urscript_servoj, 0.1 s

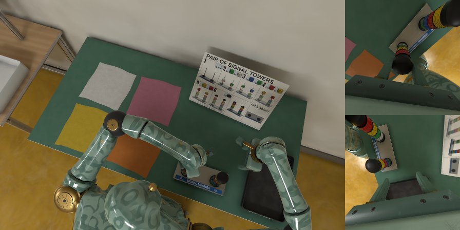R joints 130 70 -95 109 157 -124 -3, 439 -330 1078, 1 17 -99, 100 0 1, 72. L joints 126 -10 -92 91 145 -101 71, 344 -130 1022, 0 1 -100, -87 -50 0, 49. Torso joints 251. Base. Camera 193 -110 2005, 33 12 -94, 32 -95 0
servoj([2.2649, 1.2161, -1.6552, 1.9035, 2.7394, -2.1702, -0.0605]) # right
rq_move(88) # right
servoj([2.1935, -0.1797, -1.6024, 1.5966, 2.5302, -1.7627, 1.2410]) # left
rq_move(142) # left
set_torso([0.251])
set_base([0.000, 0.000, 0.0000])

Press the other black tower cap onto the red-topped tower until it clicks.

servoj([2.1856, -0.1831, -1.6080, 1.5994, 2.5190, -1.7546, 1.2420]) # left
rq_move(185) # left
